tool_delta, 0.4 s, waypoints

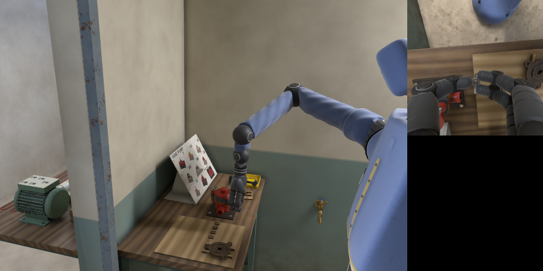R 170 782 1340, -2 100 -4, -41 -5 -91, 7, tips 0 -17 158, 15 13 160, -15 12 161. Base. Camera 882, 0 30 95, 100 -1 0

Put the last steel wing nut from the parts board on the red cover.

R443444452500498545493t500504498i500498499m500496498 B500500500
